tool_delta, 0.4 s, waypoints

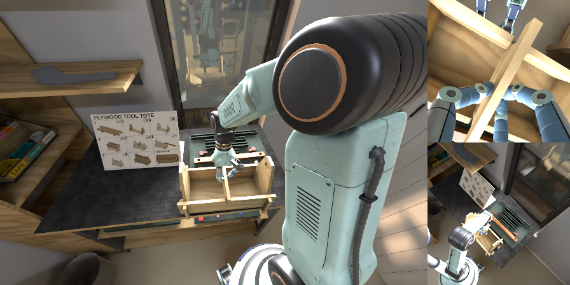R 43 543 326, 4 97 -26, -100 2 -8, 6, tips 0 -15 145, 6 7 142, -5 7 142. Base. Camera 696, 0 72 70, 100 0 0

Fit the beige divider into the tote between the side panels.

R491501530500500500508t500525485i479484482m520484482 B500500500
